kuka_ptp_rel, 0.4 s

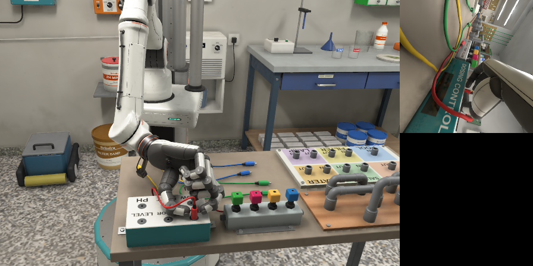R joints -5 41 108 -39 -69 -27, 763 242 70, 91 25 -34, -23 97 11, 6, tips 24 47 155, 25 87 157, 9 62 105, -14 57 93, -30 55 85. Torso joints 527. Base. Camera 1348 288 547, -90 -7 -43, -9 100 3

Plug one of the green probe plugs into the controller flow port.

PTP_REL {A1 0.22, A2 -2.35, A3 3.20, A4 0.42, A5 -0.69, A6 -0.54}
GRIP(10.0)
SET_thumb({thumb_x 0.0, thumb_y -3.1, thumb_z 0.0})
SET_index({index_x -1.1, index_y 2.3, index_z 0.0})
